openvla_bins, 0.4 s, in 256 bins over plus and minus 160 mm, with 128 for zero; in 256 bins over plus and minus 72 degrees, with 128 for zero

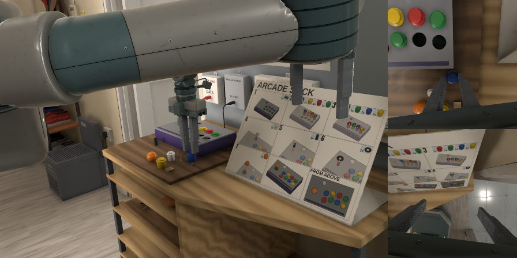R 267 -51 818, 8 95 31, 41 25 -88, 128. L -10 62 1237, 8 95 31, 70 17 -70, 30. Base. Camera 496, -8 -95 -31

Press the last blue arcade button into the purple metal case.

128 128 128 128 128 128 255 128 130 128 128 128 128 59 128 128 128
